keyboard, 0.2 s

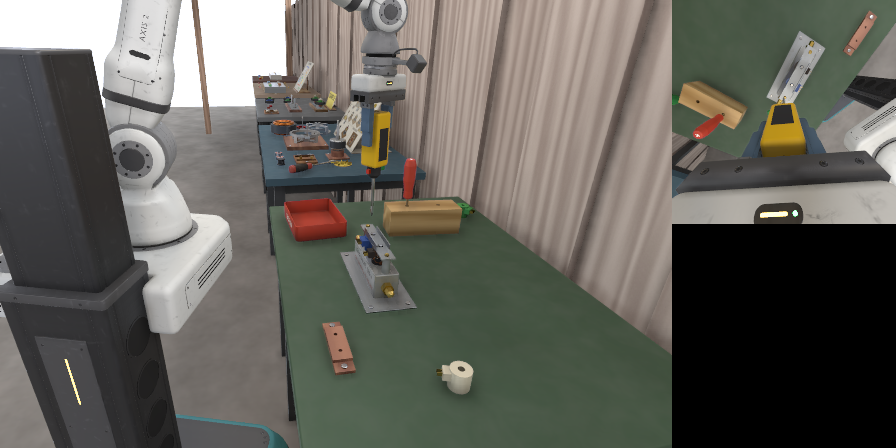R 83 175 816, -1 100 0, -71 -1 -71, 42. Base. Camera 1310, 1 41 91, 100 -2 0

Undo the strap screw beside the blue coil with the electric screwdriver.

> a1 f3 x10
